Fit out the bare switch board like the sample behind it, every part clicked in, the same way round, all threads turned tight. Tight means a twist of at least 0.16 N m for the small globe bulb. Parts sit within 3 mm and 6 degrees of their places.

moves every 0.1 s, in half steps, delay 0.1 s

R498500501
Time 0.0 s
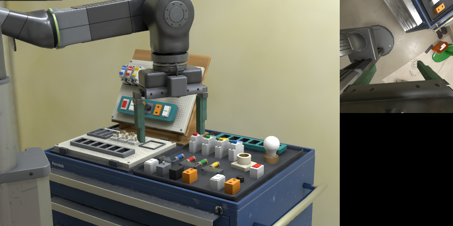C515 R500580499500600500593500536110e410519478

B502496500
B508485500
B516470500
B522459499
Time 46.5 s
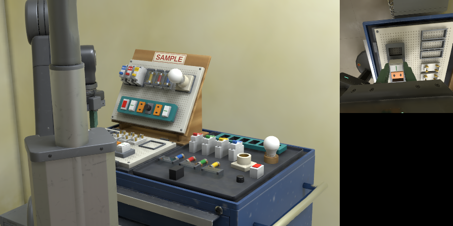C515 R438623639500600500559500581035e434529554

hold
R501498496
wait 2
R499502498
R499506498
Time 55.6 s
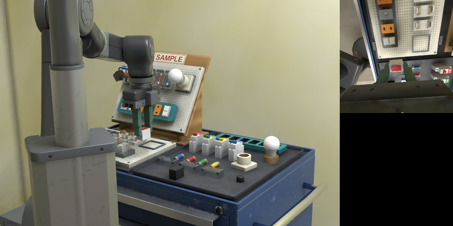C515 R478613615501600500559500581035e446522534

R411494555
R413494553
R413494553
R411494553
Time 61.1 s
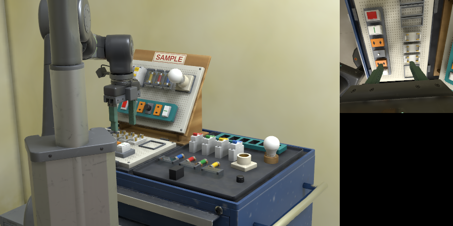C515 R468615635500600500559501581070e445527550

R600494479
R601494483
R600496487
R601496491
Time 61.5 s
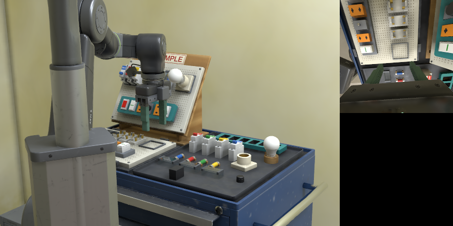C515 R490614631500600500559501581070e453528551

R600494495
R600494502
R600496508
R600496516
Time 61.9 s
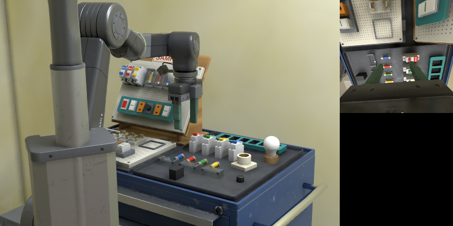C515 R513613630500600500559501581070e463532556

R598494523
R597498527
R595504530
R591514531
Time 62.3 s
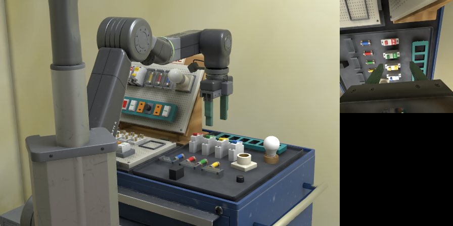C515 R533613634500600499559501581070e476542566

R587528528
R570540520
R545546513
R524544506
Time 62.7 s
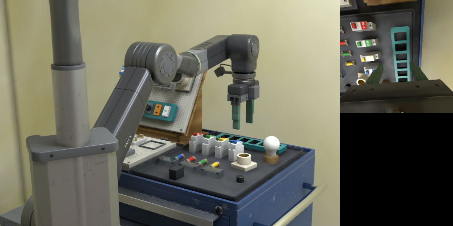C515 R555619642499600499559501581070e489559576

R509538504
R502526499
R499510498
hold
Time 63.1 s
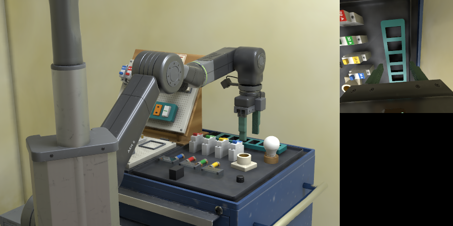C515 R558627643500600499559501581070e492563579

hold
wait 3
R497498497
hold
hold
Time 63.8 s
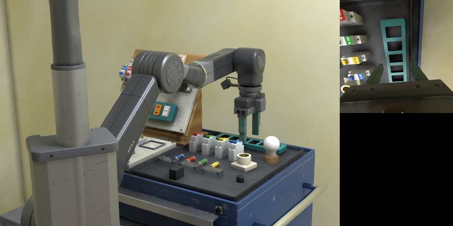C515 R558628643500600499559500581070e492563578

hold
R499504498
R499510498
R499512496
R499510496
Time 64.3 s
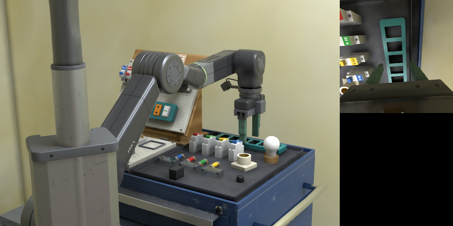C515 R558629643500600500559500581070e492563579

R499510496
R499510498
R499506498
hold
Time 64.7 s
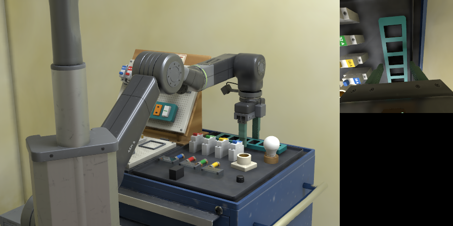C515 R558632643500600499559500581070e492563579

hold
hold
R498498499502500499460
R498498499502500499460
R497496497500500500460
